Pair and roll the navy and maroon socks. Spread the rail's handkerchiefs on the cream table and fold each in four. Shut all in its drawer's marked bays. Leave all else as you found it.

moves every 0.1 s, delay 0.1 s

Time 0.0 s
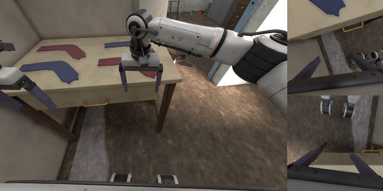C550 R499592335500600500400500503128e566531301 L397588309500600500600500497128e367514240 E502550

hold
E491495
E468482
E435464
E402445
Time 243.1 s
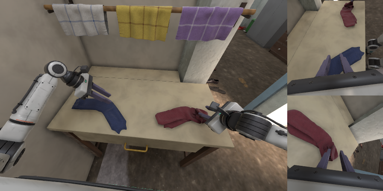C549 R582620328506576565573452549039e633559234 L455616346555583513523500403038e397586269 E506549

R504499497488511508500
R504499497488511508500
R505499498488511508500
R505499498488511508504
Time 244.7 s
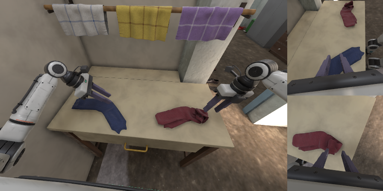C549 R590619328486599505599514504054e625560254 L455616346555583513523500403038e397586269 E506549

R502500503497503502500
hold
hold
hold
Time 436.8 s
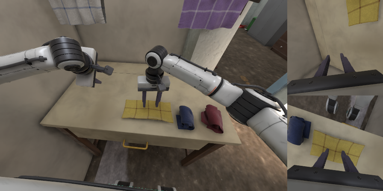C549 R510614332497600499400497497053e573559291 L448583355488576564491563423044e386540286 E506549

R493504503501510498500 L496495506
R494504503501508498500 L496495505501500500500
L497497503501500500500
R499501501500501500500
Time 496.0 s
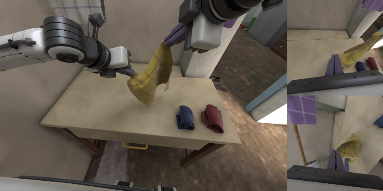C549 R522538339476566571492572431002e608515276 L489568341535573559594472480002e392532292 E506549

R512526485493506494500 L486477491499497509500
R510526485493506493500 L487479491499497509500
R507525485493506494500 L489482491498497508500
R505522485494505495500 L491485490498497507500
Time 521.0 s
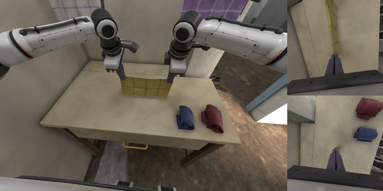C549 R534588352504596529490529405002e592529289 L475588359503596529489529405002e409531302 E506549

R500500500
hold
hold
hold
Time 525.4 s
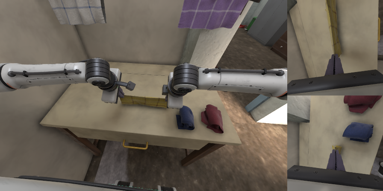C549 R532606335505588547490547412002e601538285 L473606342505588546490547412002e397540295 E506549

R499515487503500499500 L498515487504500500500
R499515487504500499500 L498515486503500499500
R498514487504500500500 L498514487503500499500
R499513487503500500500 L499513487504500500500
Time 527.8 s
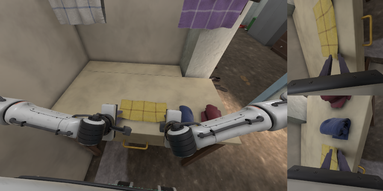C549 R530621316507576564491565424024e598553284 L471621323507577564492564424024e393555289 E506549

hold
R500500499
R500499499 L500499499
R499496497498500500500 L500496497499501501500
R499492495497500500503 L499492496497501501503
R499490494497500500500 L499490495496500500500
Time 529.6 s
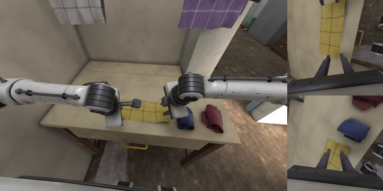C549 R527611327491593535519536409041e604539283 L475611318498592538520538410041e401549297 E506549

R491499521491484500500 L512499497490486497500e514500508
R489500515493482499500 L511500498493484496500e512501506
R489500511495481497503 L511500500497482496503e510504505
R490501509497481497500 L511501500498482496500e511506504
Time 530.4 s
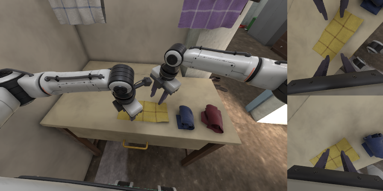C549 R518611341485599508566516427048e588539291 L485611317495598520566518427047e413552302 E506549

R490503506498483497500 L512502501498483496500
R490503506497483497500 L511503500499483496500
R489503506497484497500 L511503500499484496503
R489503505498485497500 L511503501498485496500
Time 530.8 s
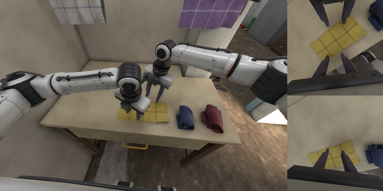C549 R513612343489599500584510447051e577539294 L490612317497599516584512447050e418555303 E506549

R490503504498485497503 L511504501498486497500
R490504504498486497500 L511504501499486497500
R490504504498487498504 L510503501499487497500
R491504503499488498500 L509504501499488497500
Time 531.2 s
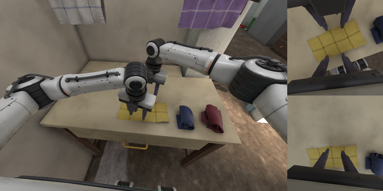C549 R508613345494600494594504467051e564540296 L495613318498599513594506467053e422557303 E506549

R492504503499488498505 L509504500499489497503
R493504503499490498500 L508504500499490497500
R494503502499492498500 L506503501499492498500
R496502501499495499500 L504502501
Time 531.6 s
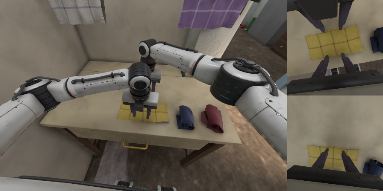C549 R504615347498599490599501484056e554541296 L499615318500599511599501484053e425560303 E506549

L502501500500499500500
hold
hold
hold
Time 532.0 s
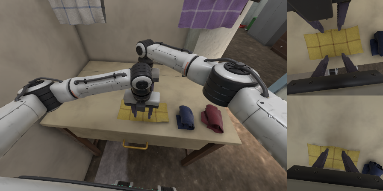C549 R503615347499599489599500488056e550542295 L500615318500599510599501488056e426561303 E506549

hold
R500505500 L500504501
R500510499500500500497 L500509501500500499497
R500513499 L501513501500499499500
R500513500501500500500e501503500 L502514501e499504498
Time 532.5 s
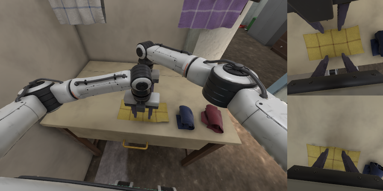C549 R503618347499599489599500488056e550543295 L500617318501599510599500488056e426562302 E506549

R500512499 L501512501e500502499
R501510499500500500497 L501510500e499502499
R500508500 L500508500
R500506500 L500506500
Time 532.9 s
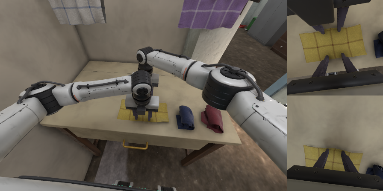C549 R503623346499599490599500488052e550545295 L501623319501599511599500489053e426563302 E506549

R500504500 L500504500
R500503500 L500503500500500500497
R500502500 L500502500500500500496
L500502500500500500508
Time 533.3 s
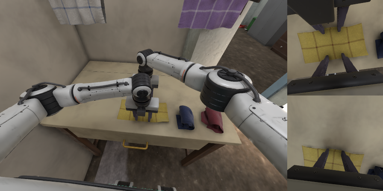C549 R503625346499599490599500488052e549546295 L501625319501599511599500489053e426564302 E506549

L500503500500500500490
hold
hold
R500502501
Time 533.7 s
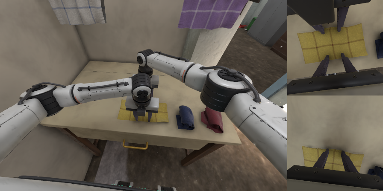C549 R503625347499599490599500488052e549546295 L501625319501599511599500489050e426564302 E506549

L500503500500500500509
R500502500
hold
hold
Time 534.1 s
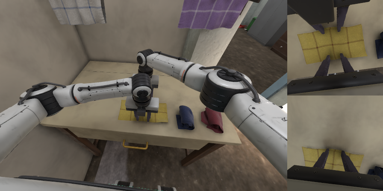C549 R503625347499599490599500488052e549546295 L501625319501599511599500489042e426564302 E506549

hold
hold
R500503500500499500490 L499503500500500500490
R500503500500499500490 L499503500500500500490
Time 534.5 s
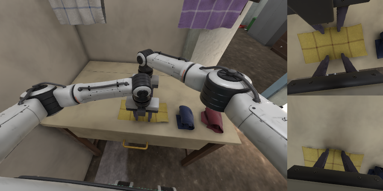C549 R503625347499599490599500488052e549546295 L501625319501599511599500489051e426564302 E506549

R500503500500500500490 L499503500500500500490
R500503500500500500490
R501503500500500500491 L499503500499500500490
hold
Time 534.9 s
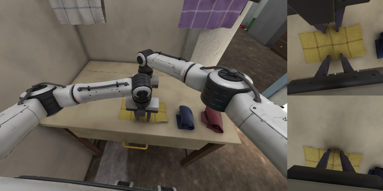C549 R503625347499600490599500489033e550546295 L501625319501599511599500489041e426564302 E506549

R501503500500500499503 L500503500500500500500
hold
L499503500500500500492
R501503500499500500500
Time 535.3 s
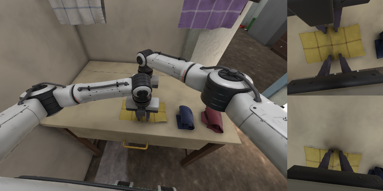C549 R503625347499600491599500489034e550546295 L501625319502599511599499489028e426564302 E506549

hold
hold
hold
R500503500500500500490 L499503500500500500495
R500503500500500500490
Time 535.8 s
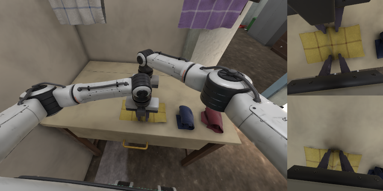C549 R503625347499599490599500489036e549546295 L501625319502599511599500489028e426564302 E506549

R500503500500500500490
hold
hold
hold
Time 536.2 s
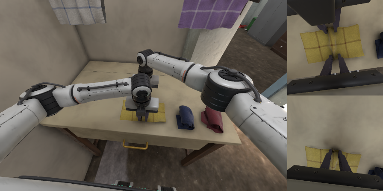C549 R503625347499600490599500489026e550546295 L501625319502599511599500489023e425564302 E506549

R501503500499500500490 L500503500499500500493
R501503500499500500490
R501503500500500499503 L500503500500500500500
L500503500500500500504
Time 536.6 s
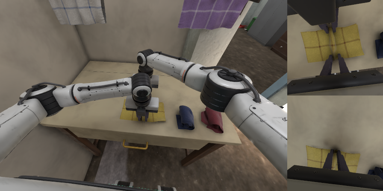C549 R503625347499599490599500489017e549546295 L501625319502599510599500489023e426564302 E506549

hold
hold
R501503500500500500494 L500503500500500500494
hold
hold
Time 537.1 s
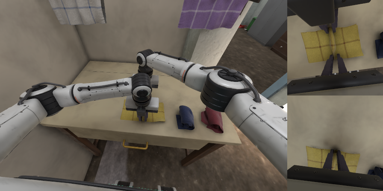C549 R503625347499600491599500489017e550546295 L501625319501599510599500489017e426564302 E506549

hold
hold
hold
hold
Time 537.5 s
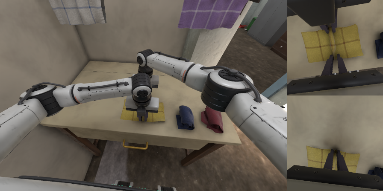C549 R503625347499600491599500489014e550546295 L501625319501599511599500489017e426564302 E506549

hold
R500503500499501500490 L500503500500500500494
L500503500500500500494
hold
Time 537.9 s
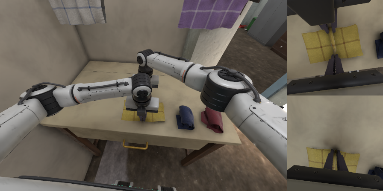C549 R503625347499599490599500488013e549546295 L501625319501599511599500489003e426564302 E506549

R501503500500500500494
R501503500500500500494
R501503500500500500494
hold
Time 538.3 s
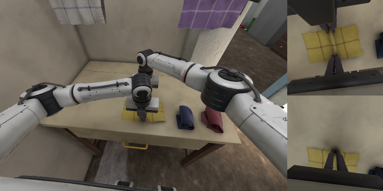C549 R503625347498600490599500489012e550546295 L501625319501599511599500489003e426564302 E506549

hold
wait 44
R501500500499500499500 L500499500
R501496500 L500495500
R500491500 L500490500
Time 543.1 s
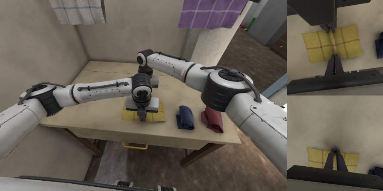C549 R503625347499599490599500489012e549546295 L501624319501599511599500489003e426564302 E506549

R500487500 L500487500
R500487500 L499487500
R500488500 L500488500
R500489500499500500500 L500490500
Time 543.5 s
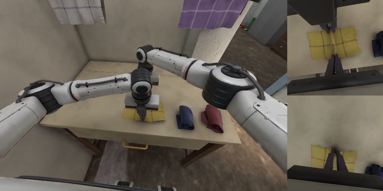C549 R503620347499599490599500489012e550543295 L501619319501599511599500489003e426562302 E506549

R501491500 L500492500
R500495500 L500495500
hold
hold
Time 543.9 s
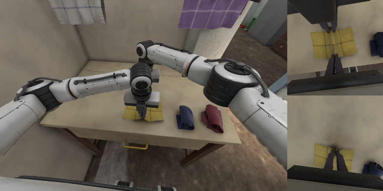C549 R504616347499599489599499489012e550542295 L501616319501599511599500489003e426560303 E506549

hold
R500498500 L500498500
R500492500e500490500 L500492500e500491500
R500484500e500481500 L500484500e500482500
R500477500e501477500 L500477500e500477500
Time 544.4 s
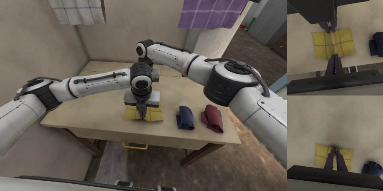C549 R503616346499599489599500489012e550541295 L501615318501599510599500489003e426560303 E506549

R500474500e501476500 L500475500e501477501
R501477500e501478500 L500477500e501479501
R500481500e500481500 L500480499e501481500
R500482500e500482500 L500482500e500481500
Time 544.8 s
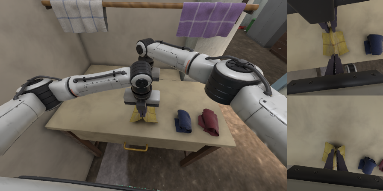C549 R504614347499599489599499489012e551540295 L501614319501599511599500489003e426559303 E506549

R500486500e499484500 L500487500e500483499
R500494500e499491500 L500494500e500489499
Le500498499
R500501500
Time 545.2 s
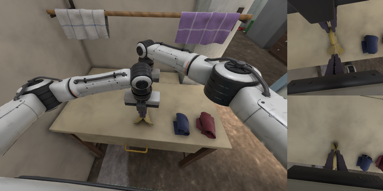C549 R503616347499599489599500489012e550541295 L501616319501599511599500489003e426560303 E506549

hold
L500499500
hold
hold
R503491500500504500500 L498491500500504500500
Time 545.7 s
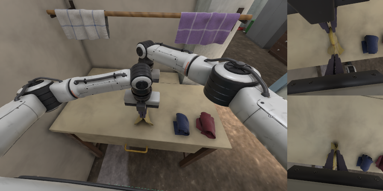C549 R503616346499599489599500489012e550541295 L501616319501599511599500489003e426560303 E506549

R506482499501508500500 L497483501500508500500
R507479498501510500500 L497480501499510500500
R508481498500511500500 L497481501499511501500
R510487498500512501500 L498487501500512501500
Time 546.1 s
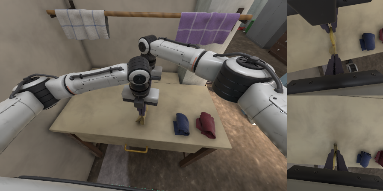C549 R505610346498600490598500479012e556538296 L500610319503599510598500479003e425557304 E506549

R511493497500513502500 L499493502501513501500
R512496497500514502500 L501496502502515501500
R513497496500515502500 L501497503502516501500
R514497496500516503500e530496496 L501497504502516502500
